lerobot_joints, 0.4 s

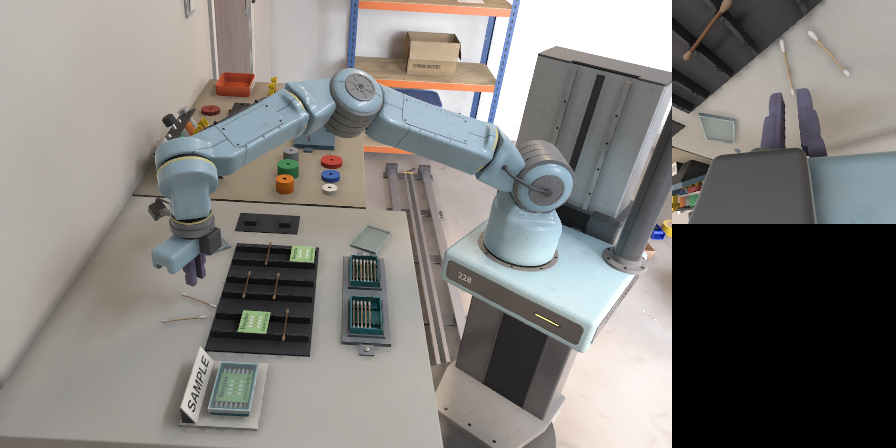R joints -130 -67 -119 58 -84 96 -136, 654 -309 60, 0 0 -100, 96 28 0, 12. Torso joints 536. Camera 1060 328 639, -64 -54 -54, -67 74 5
{"j1.pos": -130.3, "j2.pos": -67.4, "j3.pos": -119.1, "j4.pos": 57.6, "j5.pos": -84.3, "j6.pos": 96.1, "j7.pos": -136.5, "grip.pos": 17, "t1.pos": 536.5}

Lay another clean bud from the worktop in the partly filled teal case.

{"j1.pos": -129.9, "j2.pos": -69.0, "j3.pos": -119.0, "j4.pos": 58.7, "j5.pos": -84.9, "j6.pos": 93.5, "j7.pos": -134.5, "grip.pos": 17, "t1.pos": 536.5}
